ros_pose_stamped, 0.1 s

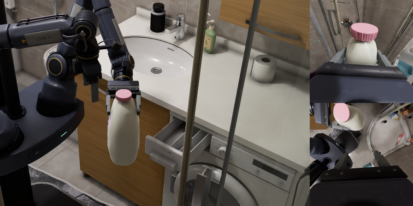R 422 -33 382, 0 4 -100, 85 -52 -2, 80. L 441 107 224, 62 -74 -26, -77 -64 0, 91. Camera 1236 -885 1219, -45 66 -60, 81 59 5
right_pose: {position: {x: 0.4222, y: -0.0328, z: 0.3815}, orientation: {x: -0.873, y: -0.488, z: -0.011, w: 0.015}}
right_gripper: {position: 0.0799}
left_pose: {position: {x: 0.4405, y: 0.1068, z: 0.2236}, orientation: {x: 0.718, y: -0.337, z: 0.552, w: 0.259}}
left_gripper: {position: 0.0906}

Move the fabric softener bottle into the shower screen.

right_pose: {position: {x: 0.4292, y: -0.0108, z: 0.3655}, orientation: {x: -0.877, y: -0.481, z: 0.000, w: 0.003}}
left_pose: {position: {x: 0.4392, y: 0.0643, z: 0.2246}, orientation: {x: 0.711, y: -0.351, z: 0.546, w: 0.271}}
left_gripper: {position: 0.0809}
